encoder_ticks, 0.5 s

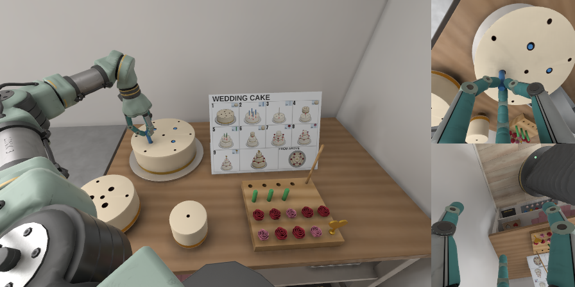R joints -17 130 28 110 -83 99 94, 386 -351 358, 0 0 -100, 0 100 0, 142, tips 0 -82 147, 71 41 147, -71 41 147. L joints 107 90 -105 81 -120 105 -12, 366 644 161, 9 -5 -99, 86 51 5, 8, tips 0 10 146, 12 -7 146, -10 -6 146. Torso joints 362. Base. Head 42 40. Camera 87 58 606, 57 51 -64, 67 -74 0
1853,3527,2372,3303,1108,3175,3113,142,0,-82,147,71,41,147,-71,41,147,3262,3070,857,2968,683,3248,1911,8,0,10,146,12,-7,146,-10,-6,146,362,0,0,2048,2525,2502

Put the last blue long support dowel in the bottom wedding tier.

1854,3526,2371,3304,1107,3175,3113,142,0,-82,147,71,41,147,-71,41,147,3209,3070,829,2966,747,3138,1954,0,0,-2,139,-3,1,137,4,3,136,362,0,0,2048,2523,2503
